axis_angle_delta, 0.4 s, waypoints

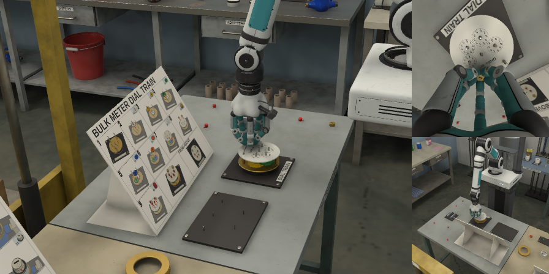R 456 46 76, 0 -1 -100, 100 5 0, 13, tips 0 -14 146, 13 -4 147, 9 12 146, -9 12 147, -14 -5 146. Base. Camera -23 1389 852, 37 -80 -47, -92 -40 -4

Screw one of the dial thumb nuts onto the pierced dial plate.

position: 0.0 0.0 0.0; rotation: 0.01 0.00 -1.00 48.9; gripper: 0.0; thumb: 0.0 0.9 -0.5; index: -0.9 0.5 -0.5; middle: -0.7 -1.0 -0.7; ring: 0.6 -1.1 -0.6; little: 1.0 0.4 -0.6
base: 0.0 0.0 0.0
